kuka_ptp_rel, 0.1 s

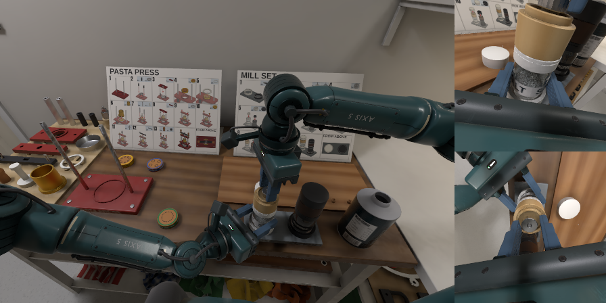R joints 84 51 -78 125 -88 98 166, 364 -180 153, 0 0 -100, 100 -5 0, 31. L joints 75 9 -123 104 -47 -39 -56, 363 -182 55, 34 -92 -18, -94 -35 0, 51. Torso joints 339. Base. Camera 112 -22 497, 74 -20 -64, -26 -97 0

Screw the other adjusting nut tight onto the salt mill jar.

R: PTP_REL {A1 -0.25, A2 -0.06, A3 0.29, A4 0.00, A5 -0.10, A6 0.21, A7 -11.03}
L: GRIP(41.5)
